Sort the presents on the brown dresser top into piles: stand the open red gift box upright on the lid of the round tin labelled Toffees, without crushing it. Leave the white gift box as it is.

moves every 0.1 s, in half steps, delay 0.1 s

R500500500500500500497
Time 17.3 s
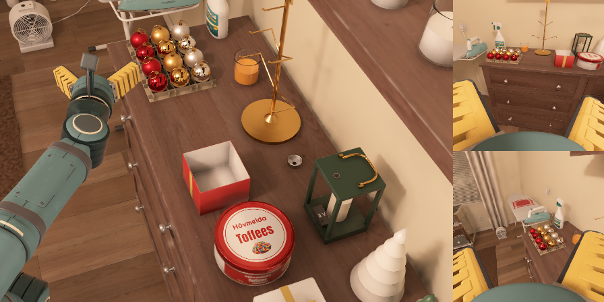C550 R448671436495514599600494506087e425655308 L319722437587511549547514413087e285659352

R504504508502504504500
R511514518504510511491
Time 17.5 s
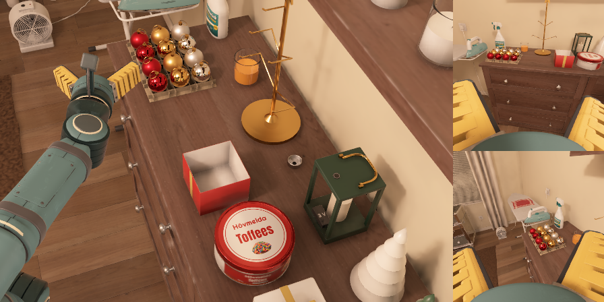C550 R448671437496513599600495504087e427655308 L319722437587511549547514413087e285659352

R518526529501516518500
R525534534498522523489
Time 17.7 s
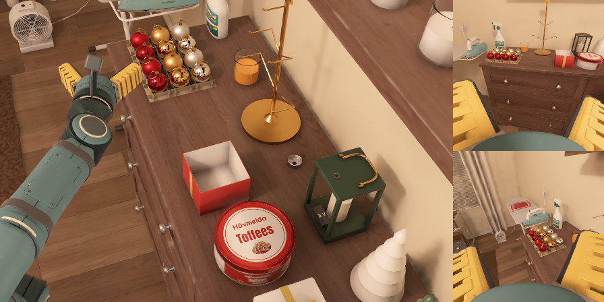C550 R450673439499512599600500501079e428655309 L319722437587511549547514413087e285659352

R528536533494524525500
R528536529488524523493
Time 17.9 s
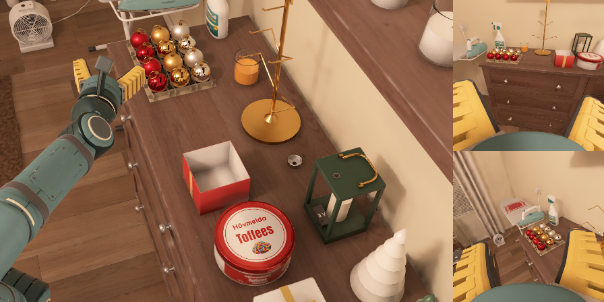C550 R453678444509515598599511490073e423649318 L318722437587511549547514413087e285659352

R533536522482526521500
R531536518478524519494
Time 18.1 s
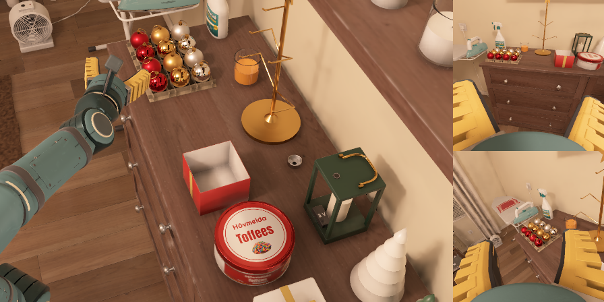C550 R457682446517523596596518479067e421647323 L319722437587512549547514413087e285659352

R528536516476522515500
R528536513475522514493
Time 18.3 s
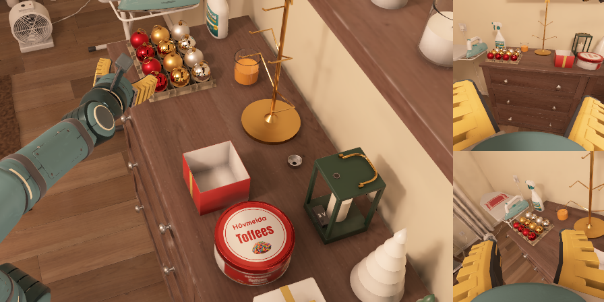C550 R460686448523532592593521470063e423646327 L319722437587511549547514413087e285659352

R529538512472522514500
R529542512472522514493
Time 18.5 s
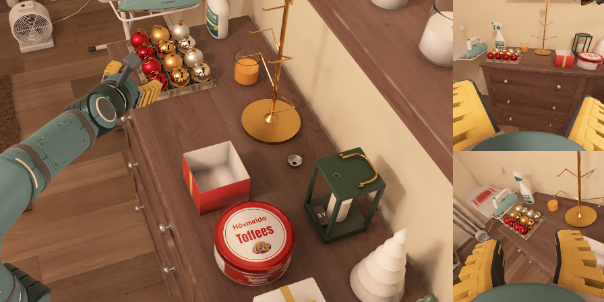C550 R463690450528543586589523460057e426646330 L319722437587511549547514413087e285659352

R530546513470522513500
R530548513472520511493
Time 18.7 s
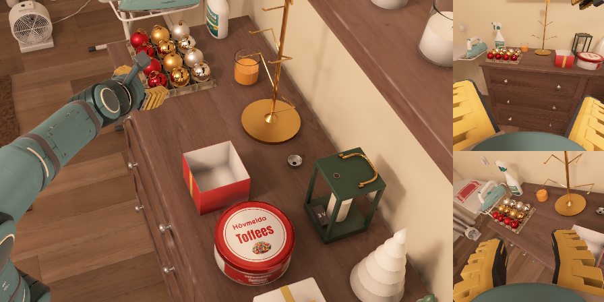C550 R466694451531551580585523452051e427645332 L319722437587511549547514413087e285659352

R532554514472520511500
R534558515472522511500
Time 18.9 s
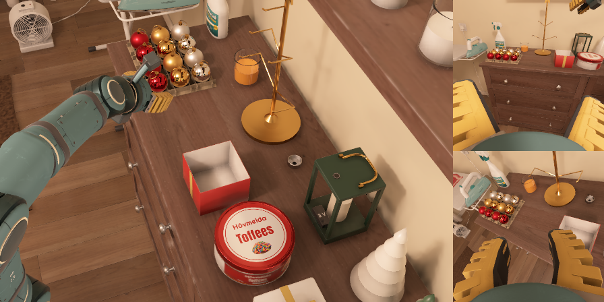C550 R469700452535560572580521444046e430645338 L319722437587511549547514413087e285659352

R534568518471524508500
R536574522472524507500
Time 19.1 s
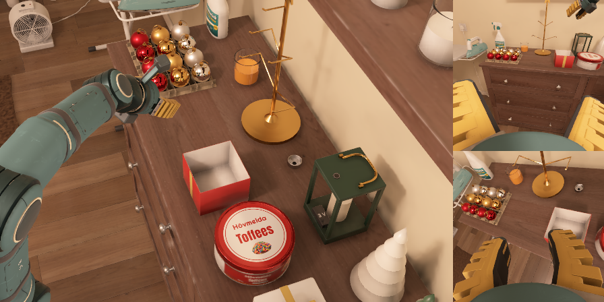C550 R473707454538569561574517435046e433645345 L319722437587511549547514413087e285659352

R538584526474524508500
R538590529478524506497
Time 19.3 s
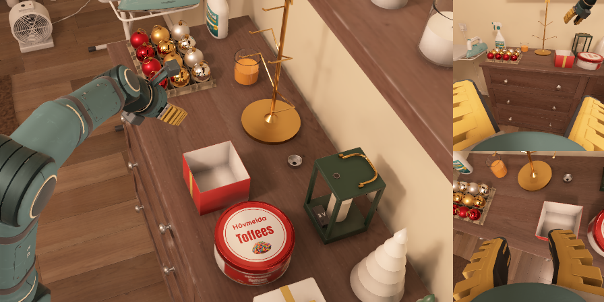C550 R477715456541576550568512427046e436645354 L319722437587511549547514413087e285659352

R539596532482526504500
R536594535486524502500
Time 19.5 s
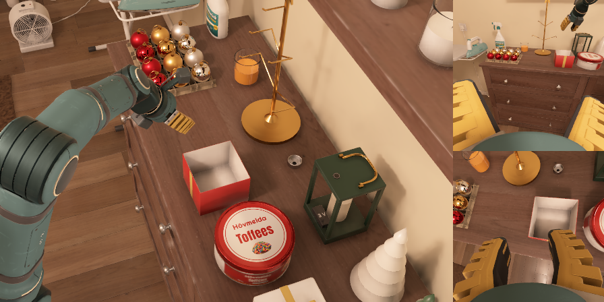C550 R482728461544582538558506419046e443649369 L319722437587511549547514413087e285659352

R534596538490522500500
R533596540494520498500
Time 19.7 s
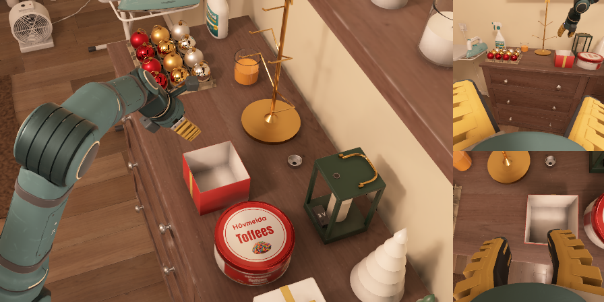C550 R486738465546583530551503414044e448654380 L319722437587511549547514413087e285659352

R530590537497518498500
R526580535498516496500e531550568
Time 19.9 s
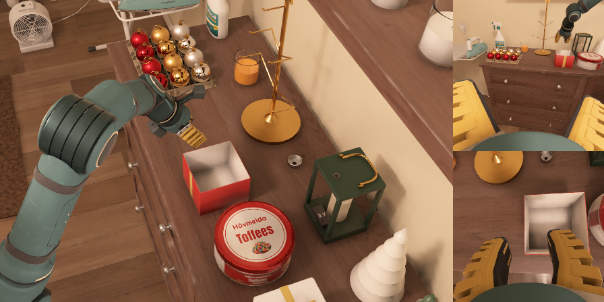C550 R488747468548584526546501411044e450657385 L319722437587512549547514413087e285659352

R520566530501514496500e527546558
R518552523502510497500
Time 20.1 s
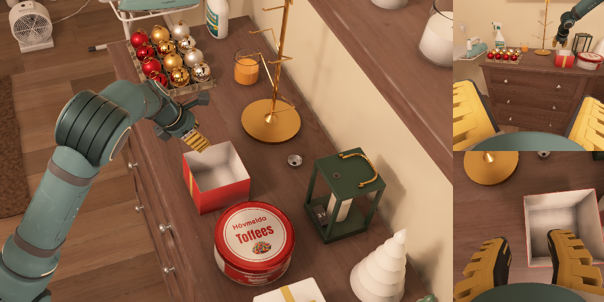C550 R491755472551583522541500409044e454662393 L319722437587511549547514413087e285659352

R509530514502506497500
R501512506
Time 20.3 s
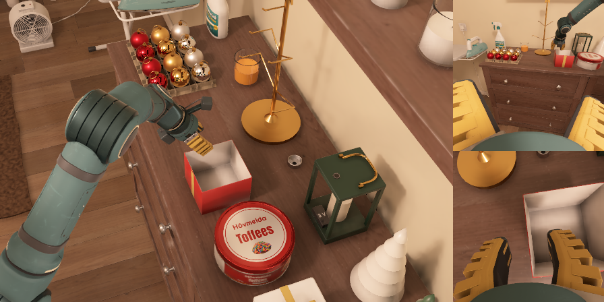C550 R493760474553582521538500407044e456666398 L319722437587512549547514413087e285659352

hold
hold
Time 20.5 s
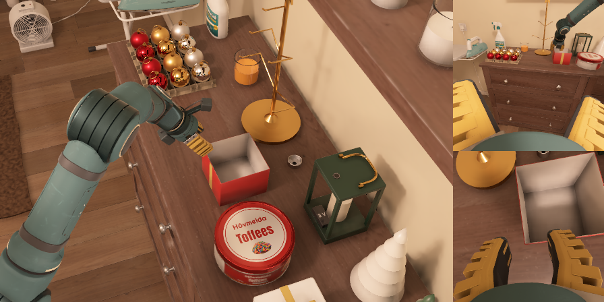C550 R493761474553582521537500407044e456668399 L319722437587511549547514413087e285659352

R504500501
R522500511501500498500
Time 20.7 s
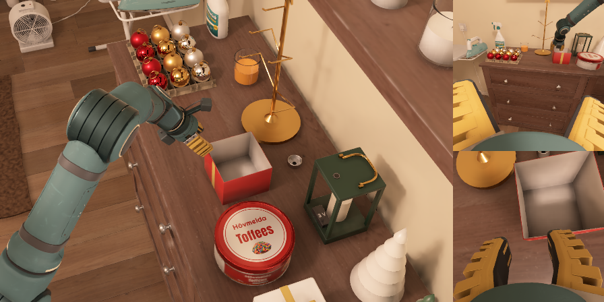C550 R493761474553582521537500407044e456668399 L319722437587511549547514413087e285659352

R542506524
R554524531501500496500
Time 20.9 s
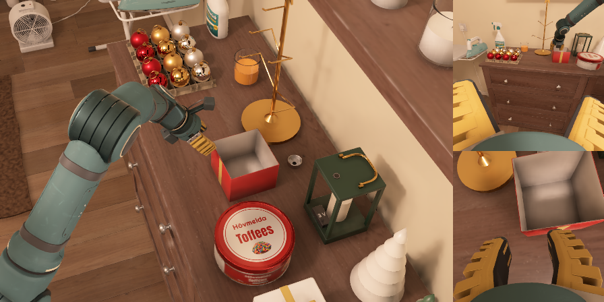C550 R497761477554581522537500407044e458670401 L319722437587511549547514413087e285659352

R556544532502500494500
R539550522
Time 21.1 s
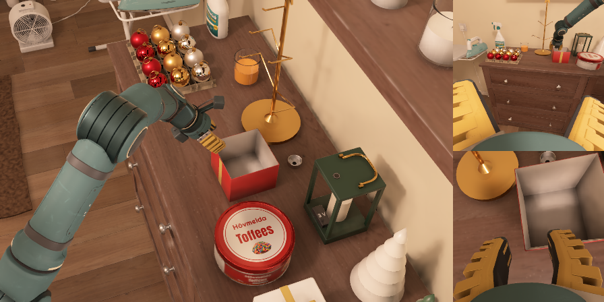C550 R504766481556580522537500407044e460675405 L319722437587511549547514413087e285659352

R520548510501500498460
R508538503501500498460
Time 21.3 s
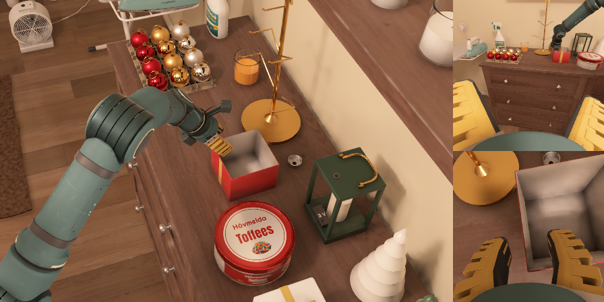C550 R506770482556580522537500407044e461677407 L319722437587512549547514413087e285659352

R504528501501500498460
R503522500
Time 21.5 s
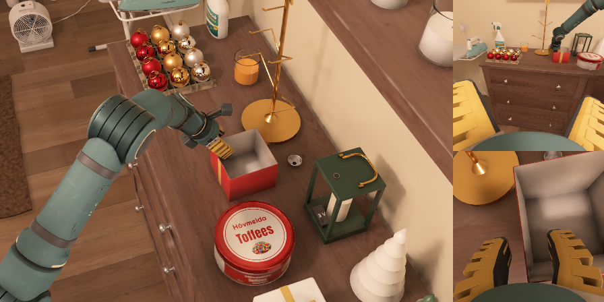C550 R506773482556579522537500407044e461680408 L318722437587511549547514413087e285659352

R503512500502500501460
R500506500502500501478
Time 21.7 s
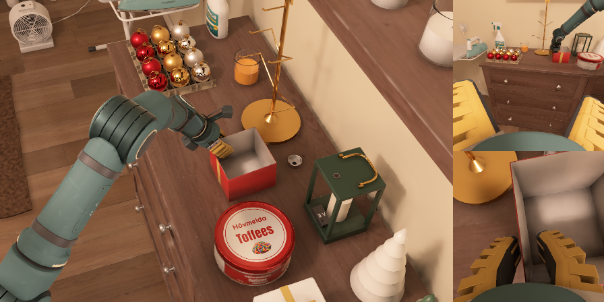C550 R507774482556580522537499407009e462681409 L319722437587511549547514413087e285659352

hold
R500502500501500498500
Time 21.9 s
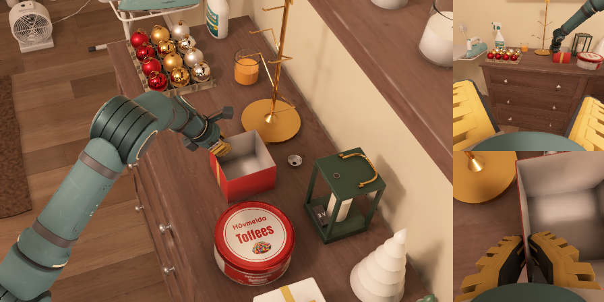C550 R507774482556580522537500407001e462681409 L319722437587511549547514413087e285659352

R502504501
R502504501
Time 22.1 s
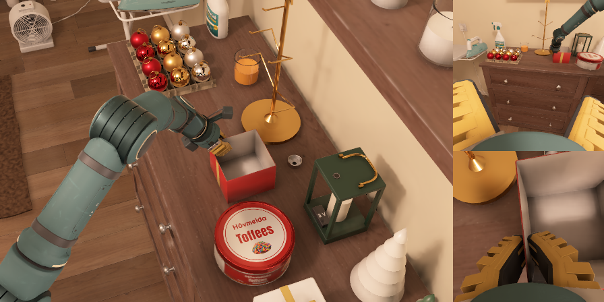C550 R507774482556580522537500407001e462681409 L319722437587511549547514413087e285659352

hold
hold
R500484500
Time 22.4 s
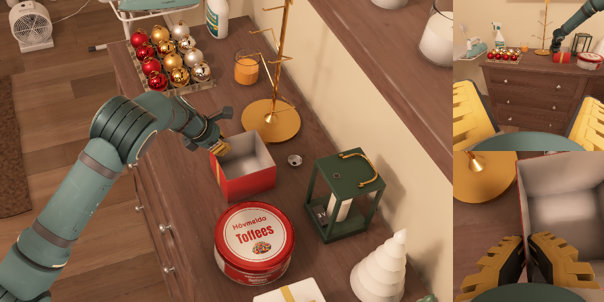C550 R507774482556580522537500407001e462681409 L319722437587511549547514413087e285659352

R501460498500502497500
R502434494497502498500
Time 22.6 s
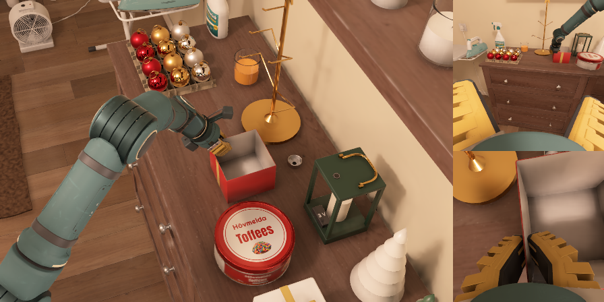C550 R507772482556580522537500407001e461679408 L319722437587512549547514413087e285659352

R502420484496502499500
R506412469496504499500
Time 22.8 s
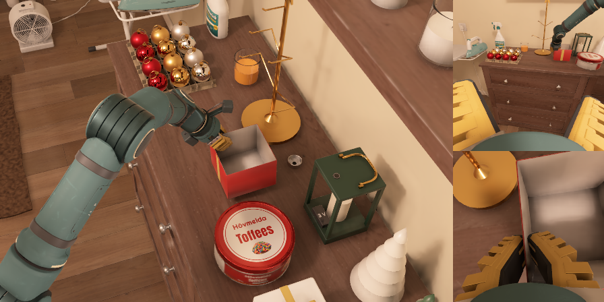C550 R507765481557579521536499407000e460674404 L319722437587511549547514413087e285659352

R509410454494504498500
R512420437494504498500
